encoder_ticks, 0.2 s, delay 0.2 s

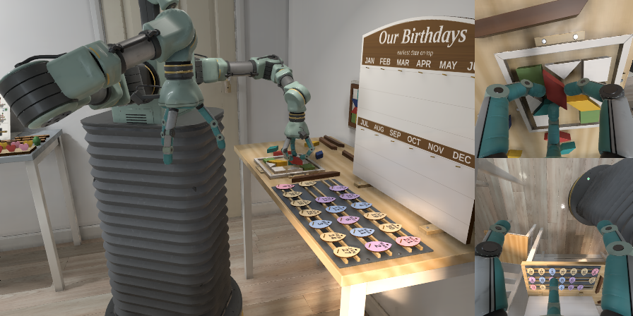R joints 99 81 -71 139 -118 136 101, 276 -354 257, 0 0 -100, 0 100 0, 142, tips 0 -82 147, 71 41 147, -71 41 147. L joints 91 48 -110 112 -121 85 -88, 448 245 45, 0 0 -100, -62 -79 0, 32, tips 0 26 133, 20 -11 132, -20 -12 132. Torso joints 315. Base. Camera 604 -1030 468, -28 91 -31, 96 28 -4
3175,2965,1245,3630,704,3597,3197,142,0,-82,147,71,41,147,-71,41,147,3082,2597,797,3318,667,3018,1042,32,0,26,133,20,-11,132,-20,-12,132,315,0,0,2048

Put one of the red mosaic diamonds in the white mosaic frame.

3175,2965,1245,3630,704,3597,3197,142,0,-82,147,71,41,147,-71,41,147,3065,2599,810,3272,724,3009,999,17,0,21,130,19,-8,131,-19,-8,130,315,0,0,2048
